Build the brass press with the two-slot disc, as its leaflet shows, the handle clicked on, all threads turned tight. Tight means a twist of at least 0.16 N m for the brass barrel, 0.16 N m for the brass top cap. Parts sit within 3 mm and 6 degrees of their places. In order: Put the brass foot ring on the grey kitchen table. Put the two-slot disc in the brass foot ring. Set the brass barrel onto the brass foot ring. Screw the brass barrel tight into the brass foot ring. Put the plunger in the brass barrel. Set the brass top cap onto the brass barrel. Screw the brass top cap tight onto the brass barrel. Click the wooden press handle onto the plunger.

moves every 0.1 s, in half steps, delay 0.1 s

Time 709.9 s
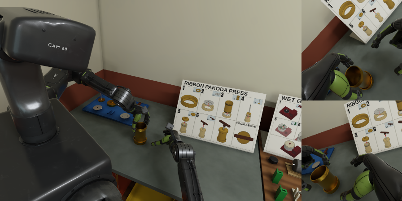C530 R519649418435557550561500579086t515497624i523597626m506598626r490540566l479539559e541643300 L496642433501600499458500409076t515499624i524408625m507408625r490460566l479461560e421578444

L499496497501396503500e599494487
L499498497501398503500e594480480
L500500496501398503500e593454470
L499498497501396503500e583442464
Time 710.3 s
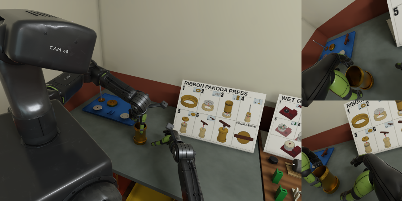C530 R519649418435557550561500579086t515497624i523597626m506598626r490540566l479539559e541643300 L496643433501600500534499406076t515499624i524408625m507408625r490460566l479461560e441573439

L498494499501400503500e565458467
L499494497501432503500e539480479
L499496497500474500500
hold
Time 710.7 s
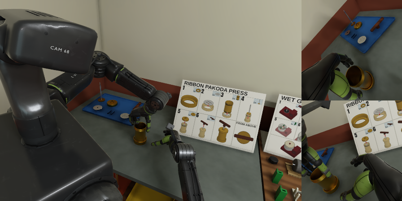C530 R519649418435557550561500579086t515497624i523597626m506598626r490540566l479539559e541643300 L497642433500600500581500442076t515499624i524408625m507408625r490460566l479461560e450567435

L498498499500500500500
hold
Lt500496500i500504500m500504500
Lt500494500i500505500m500505500
